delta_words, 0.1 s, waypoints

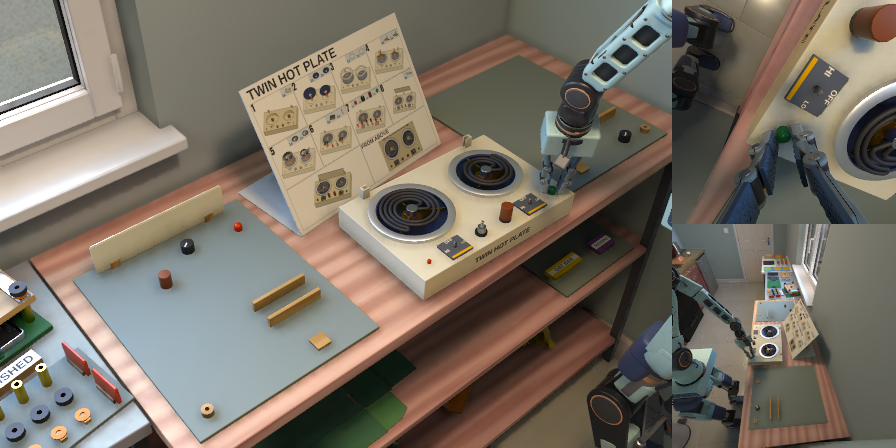R 419 999 1232, 3 96 26, -99 0 11, 18. Base. Camera 1085, -1 67 75, 100 1 0

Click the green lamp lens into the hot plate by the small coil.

R up 1 near 1 ccw 1 open 5 B500500500
